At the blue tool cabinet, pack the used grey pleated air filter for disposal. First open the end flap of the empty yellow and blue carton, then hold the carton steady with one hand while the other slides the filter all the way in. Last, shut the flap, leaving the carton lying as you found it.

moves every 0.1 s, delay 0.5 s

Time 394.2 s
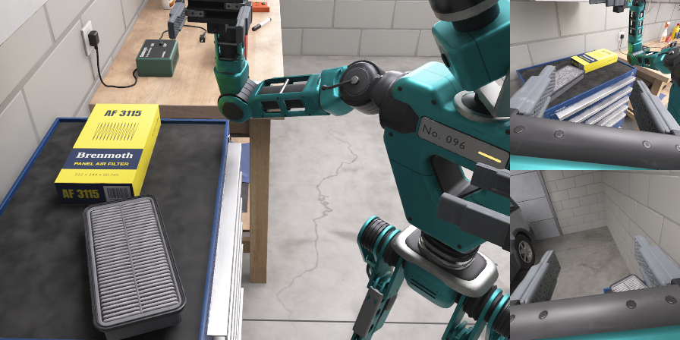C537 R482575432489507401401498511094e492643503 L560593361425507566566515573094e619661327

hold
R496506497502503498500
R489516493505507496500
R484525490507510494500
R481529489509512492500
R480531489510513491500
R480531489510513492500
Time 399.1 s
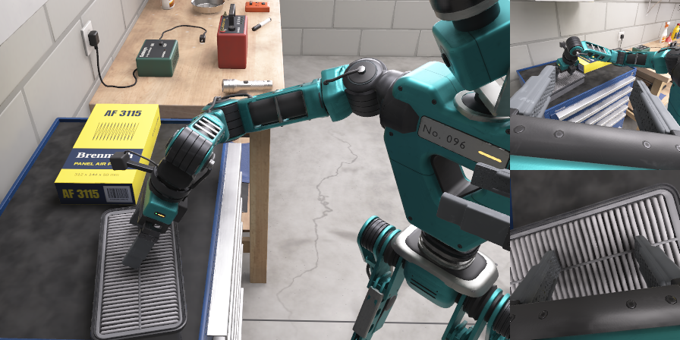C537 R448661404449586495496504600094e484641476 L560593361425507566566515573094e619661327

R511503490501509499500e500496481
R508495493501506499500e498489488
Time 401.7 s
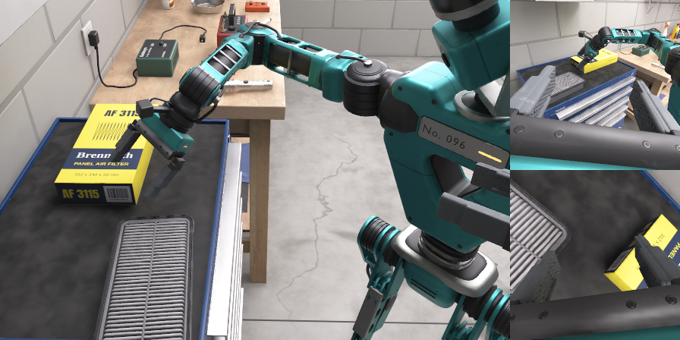C537 R441649439439573468426462555094e503616524 L560593361425507566566515573094e619661327

R494510518504486504500
R496507512503490503500
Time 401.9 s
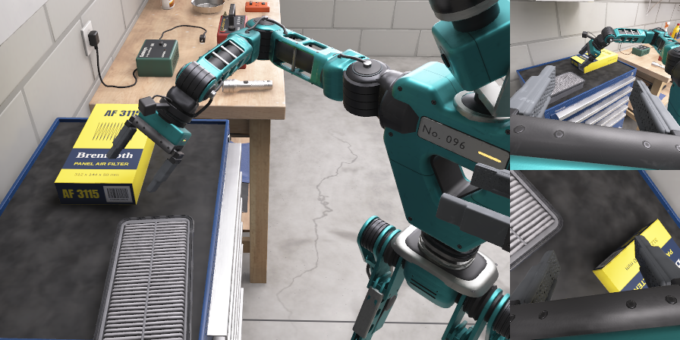C537 R439651444441572463420457543094e508615528 L560593361425507566566515573094e619661327

R499503505502495501500
hold
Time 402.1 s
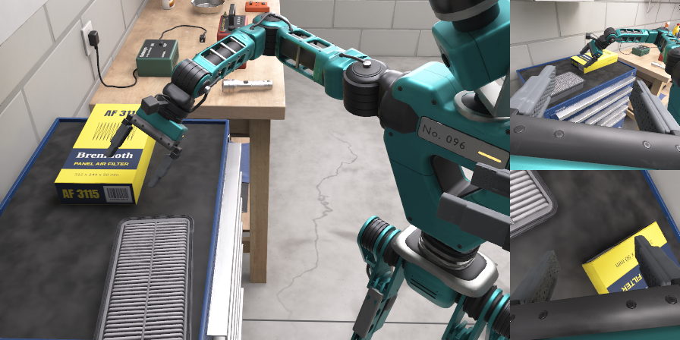C537 R438653449445572458417453530094e512614531 L560593361425507566566515573094e619661327

hold
R497504497500500500477
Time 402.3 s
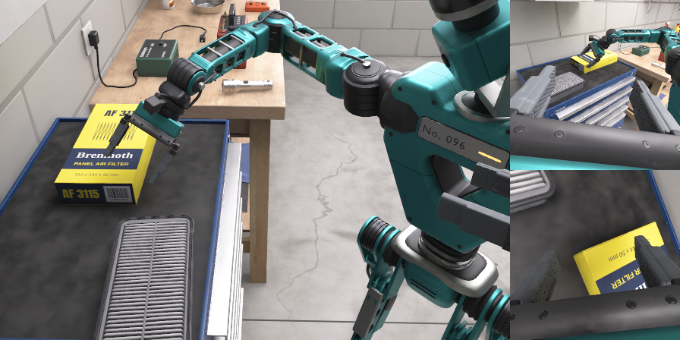C537 R436655453447572455415450519094e514613533 L560593361425507566566515573094e619661327

R494509493
R494511492
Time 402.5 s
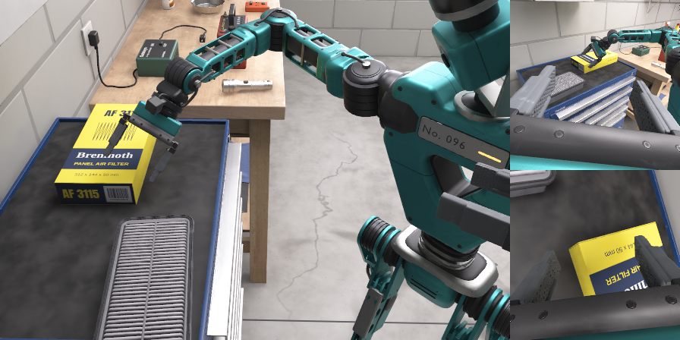C537 R436656454449572453415449515094e515613533 L560593361425507566566515573094e619661327

R494510492
R494509492
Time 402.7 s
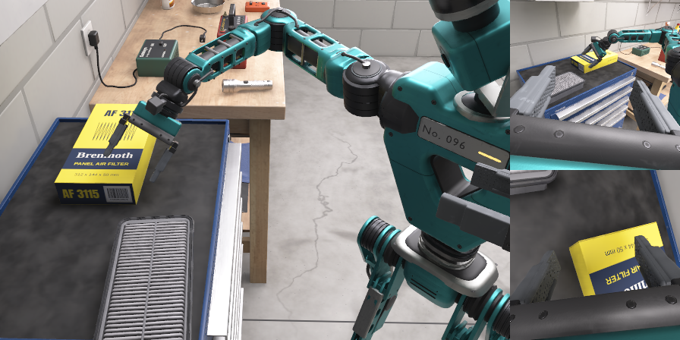C537 R436656454449572454415449515094e515613533 L560593361425507566566515573094e619661327

R494510493
R496514495
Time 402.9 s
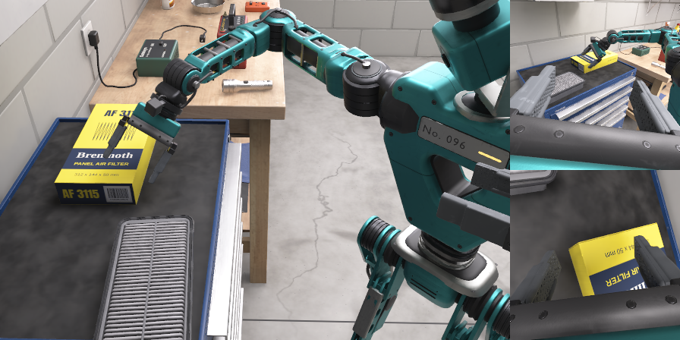C537 R435658453449572453415449514084e513613532 L560593361425507566566515573094e619661327

R497517497500500501500
R497513499501500507500
